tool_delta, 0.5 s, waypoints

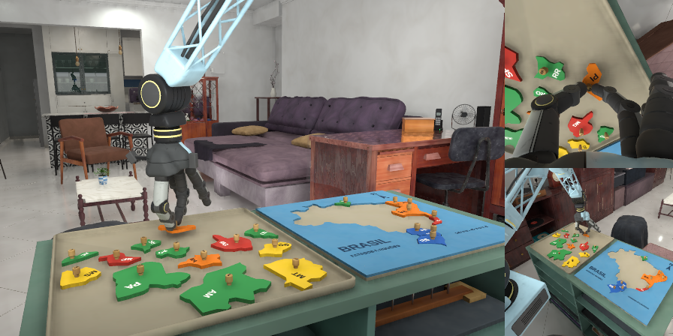R -180 277 854, 1 100 5, 30 -5 95, 6, tips 0 -15 175, 30 111 168, 0 14 177, -30 115 165. Base. Camera 326, 0 19 98, 100 1 0

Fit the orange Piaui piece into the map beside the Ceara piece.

R457534473500501481494t500511496i500493504m500483493r500487508 B500500500
